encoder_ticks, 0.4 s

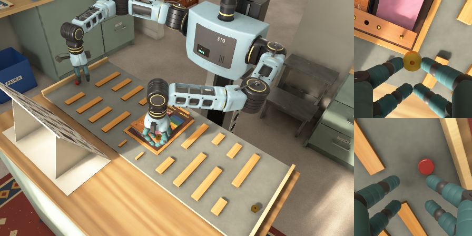R joints 108 71 -112 86 96 -85 129, 487 -450 64, 0 1 -100, -43 -90 -1, 31, tips 18 -24 131, 19 24 131, -19 24 131, -19 -24 131. L joints 91 17 -86 67 -91 95 162, 560 72 96, 0 0 -100, -37 93 0, 18, tips 19 16 131, 19 -18 131, -19 -8 128, -19 8 128. Torso joints 655. Base. Camera 1045 489 862, -57 -40 -71, -62 78 6
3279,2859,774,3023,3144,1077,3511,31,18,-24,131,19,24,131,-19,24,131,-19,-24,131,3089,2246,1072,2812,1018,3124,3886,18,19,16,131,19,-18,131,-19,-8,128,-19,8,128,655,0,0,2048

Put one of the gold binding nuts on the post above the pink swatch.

3280,2858,774,3026,3143,1076,3515,32,18,-24,131,19,23,131,-19,23,130,-19,-24,132,3088,2251,1072,2815,1019,3123,3885,3,19,10,129,19,-7,128,-19,-8,128,-19,8,128,655,0,-21,2049
